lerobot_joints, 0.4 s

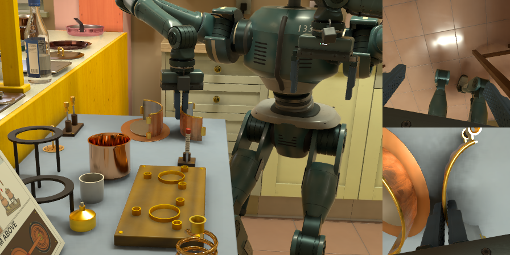R joints 123 46 -124 118 -74 73 28, 395 -194 52, 0 0 -100, -58 82 0, 7. L joints 118 41 -98 97 -68 97 -124, 450 182 178, 0 0 -100, 0 -100 0, 110. Torso joints 253. Base. Camera 1533 378 427, -86 -41 -31, -44 90 2
{"right_j1.pos": 123.5, "right_j2.pos": 46.1, "right_j3.pos": -123.8, "right_j4.pos": 118.2, "right_j5.pos": -73.5, "right_j6.pos": 72.8, "right_j7.pos": 27.7, "right_grip.pos": 6, "left_j1.pos": 117.6, "left_j2.pos": 41.2, "left_j3.pos": -98.2, "left_j4.pos": 97.5, "left_j5.pos": -68.2, "left_j6.pos": 97.4, "left_j7.pos": -123.8, "left_grip.pos": 100, "t1.pos": 253.4, "forward.pos": 0.0, "left.pos": 0.0, "turn_left.pos": 0.0}

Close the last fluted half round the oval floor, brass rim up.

{"right_j1.pos": 124.1, "right_j2.pos": 46.2, "right_j3.pos": -123.4, "right_j4.pos": 118.1, "right_j5.pos": -72.8, "right_j6.pos": 73.4, "right_j7.pos": 27.4, "right_grip.pos": 0, "left_j1.pos": 117.6, "left_j2.pos": 41.2, "left_j3.pos": -98.2, "left_j4.pos": 97.5, "left_j5.pos": -68.2, "left_j6.pos": 97.4, "left_j7.pos": -123.7, "left_grip.pos": 100, "t1.pos": 253.5, "forward.pos": -0.1, "left.pos": 0.0, "turn_left.pos": 0.0}
